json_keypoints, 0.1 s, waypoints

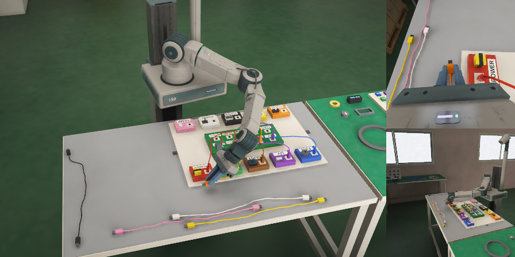R 649 -83 51, 0 -68 -73, -100 1 0, 15. Base. Camera 1718 -582 1241, -73 29 -62, 37 93 0
{"arm": {"points": [649.6, -1.0, 139.0, 667.1, -82.9, 51.2, 631.6, -82.7, 51.1]}, "base": [0.0, 0.0, 0.000]}

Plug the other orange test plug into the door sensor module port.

{"arm": {"points": [642.0, 12.2, 185.0, 660.9, -62.6, 92.6, 641.0, -64.9, 92.5]}, "base": [0.1, 0.0, 0.000]}
